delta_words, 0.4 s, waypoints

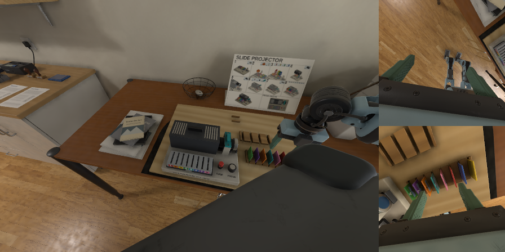R 354 404 260, 1 100 1, 94 -1 -33, 68. L -396 120 60, 0 100 0, 91 0 41, 110. Base. Head -24 47. Camera 521, 0 73 68, 100 0 0

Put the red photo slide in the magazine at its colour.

R right 32 down 23 near 5 tipnear 1 ccw 8 L right 0 tipaway 0 B500500500
